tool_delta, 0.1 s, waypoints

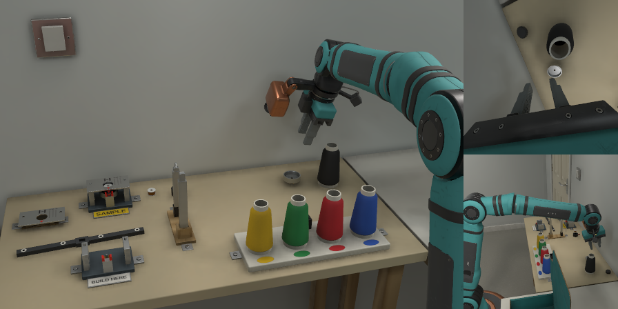R 195 606 1259, -23 95 20, 19 24 -95, 36. Camera 734, 1 47 88, 100 -1 0

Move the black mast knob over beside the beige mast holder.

R544478518501503506500
